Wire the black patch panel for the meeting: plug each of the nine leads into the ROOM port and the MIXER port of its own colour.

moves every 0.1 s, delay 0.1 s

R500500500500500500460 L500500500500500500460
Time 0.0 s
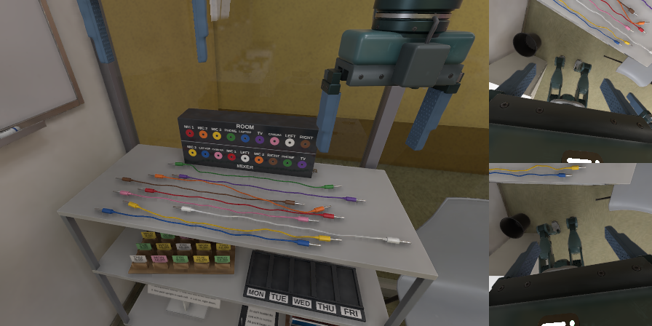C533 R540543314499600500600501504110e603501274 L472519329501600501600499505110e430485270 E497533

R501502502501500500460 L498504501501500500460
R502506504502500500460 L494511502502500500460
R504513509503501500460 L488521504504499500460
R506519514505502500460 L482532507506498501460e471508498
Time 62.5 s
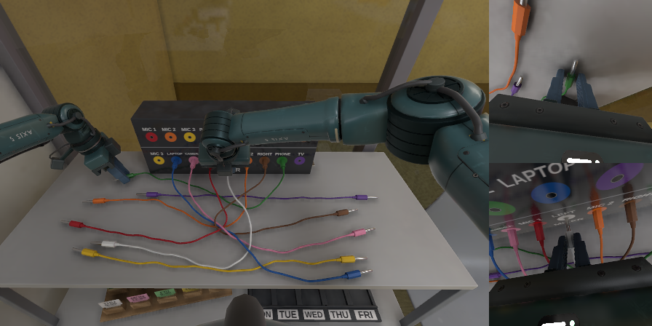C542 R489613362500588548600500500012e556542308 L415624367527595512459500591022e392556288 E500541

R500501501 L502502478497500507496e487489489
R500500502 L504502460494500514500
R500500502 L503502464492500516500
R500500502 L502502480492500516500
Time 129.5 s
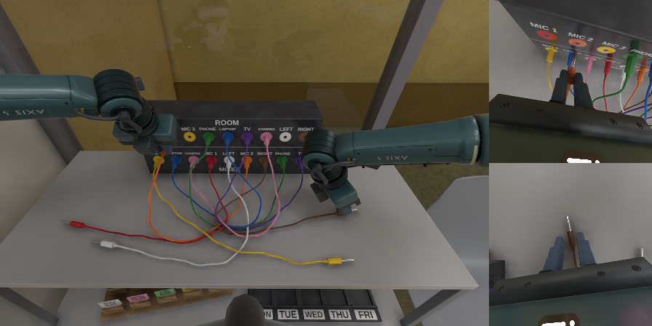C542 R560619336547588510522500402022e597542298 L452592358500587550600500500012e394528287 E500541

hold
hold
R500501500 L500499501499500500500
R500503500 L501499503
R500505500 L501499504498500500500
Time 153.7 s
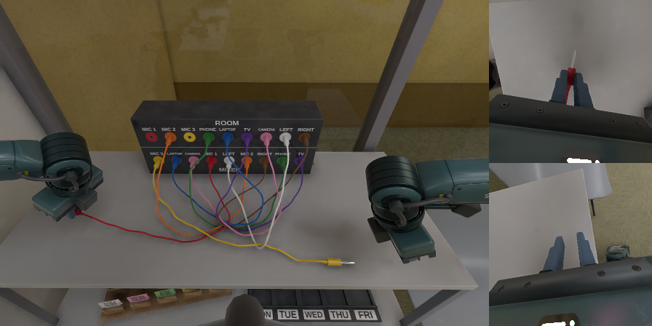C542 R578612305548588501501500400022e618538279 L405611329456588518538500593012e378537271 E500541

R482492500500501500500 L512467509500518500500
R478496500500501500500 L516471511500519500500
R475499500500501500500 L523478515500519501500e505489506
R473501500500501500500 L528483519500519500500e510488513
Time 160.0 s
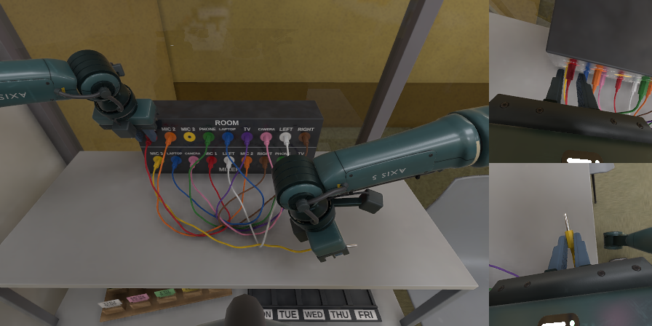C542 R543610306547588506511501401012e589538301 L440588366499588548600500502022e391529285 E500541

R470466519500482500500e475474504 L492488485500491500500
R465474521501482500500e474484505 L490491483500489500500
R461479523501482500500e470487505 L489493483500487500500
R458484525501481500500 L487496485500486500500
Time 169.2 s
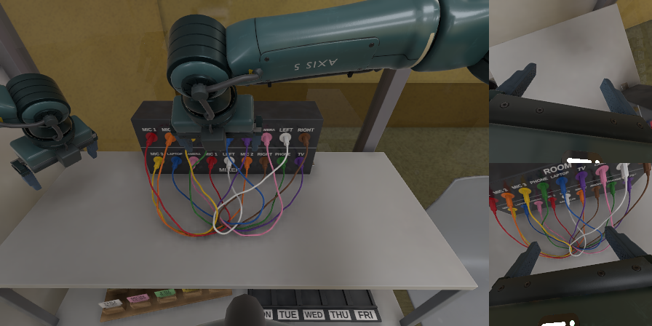C542 R489573335500588548600500500110e564516302 L402593342459588526554500584109e378531270 E500541

hold
hold
hold
hold
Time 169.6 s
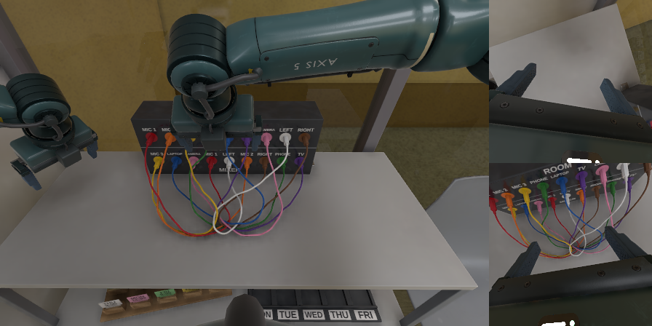C542 R489573335500588548600500500110e564516302 L402593342459588526554500584109e378531270 E500541

hold
hold
hold
hold
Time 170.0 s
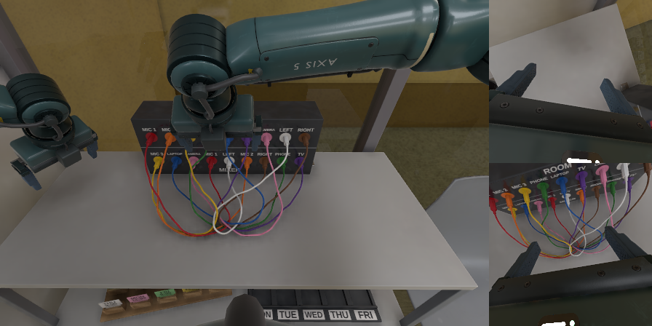C542 R489573335500588548600500500110e564516302 L402593342459588526554500584109e378531270 E500541

done
